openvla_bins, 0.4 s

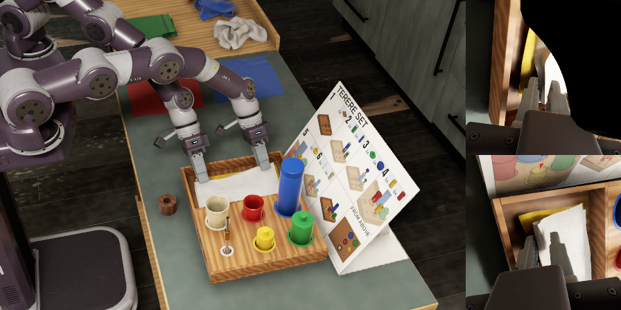R 86 26 1599, 29 90 32, 26 24 -93, 20. L -84 62 1558, 28 94 19, 24 12 -96, 16. Base. Camera 1158, 2 -73 -68

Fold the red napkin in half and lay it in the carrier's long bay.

122 107 121 128 128 128 55 122 107 124 128 128 128 44 128 128 128
